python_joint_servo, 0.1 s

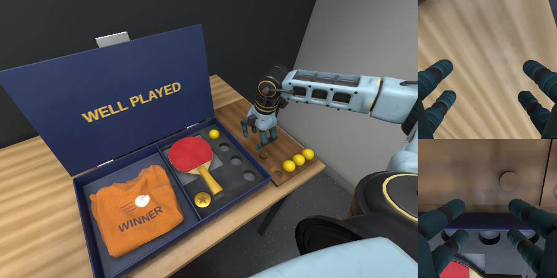R joints 73 84 -85 109 -98 77 26, 419 -409 897, 4 -3 -100, -100 -1 -4, 42, tips 19 -30 131, 19 29 131, -19 30 131, -19 -29 131. L joints 84 75 -80 123 91 -94 18, 396 286 991, 0 0 -100, -87 50 0, 69, tips 19 43 131, 19 -42 131, -19 -43 131, -19 43 131. Torso joints 705. Base. Head -32 49. Camera 119 -41 1403, 56 -35 -75, -52 -85 0
right.servo_j([1.268, 1.461, -1.483, 1.898, -1.716, 1.352, 0.447])
right.gripper.move(0.042)
right.move_thumb(0.019, -0.030, 0.131)
right.move_index(0.019, 0.029, 0.131)
right.move_middle(-0.019, 0.030, 0.131)
right.move_ring(-0.019, -0.029, 0.131)
left.servo_j([1.468, 1.303, -1.397, 2.140, 1.591, -1.646, 0.314])
left.gripper.move(0.069)
left.move_thumb(0.019, 0.043, 0.131)
left.move_index(0.019, -0.042, 0.131)
left.move_middle(-0.019, -0.043, 0.131)
left.move_ring(-0.019, 0.043, 0.131)
torso.move(0.705)
base.move(0.000, 0.000, 0.000)
head.move(-0.551, 0.851)

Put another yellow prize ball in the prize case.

right.servo_j([1.243, 1.600, -1.489, 1.978, -1.688, 1.325, 0.388])
right.gripper.move(0.043)
left.servo_j([1.468, 1.302, -1.397, 2.140, 1.591, -1.646, 0.314])
left.move_index(0.019, -0.043, 0.131)
head.move(-0.548, 0.850)
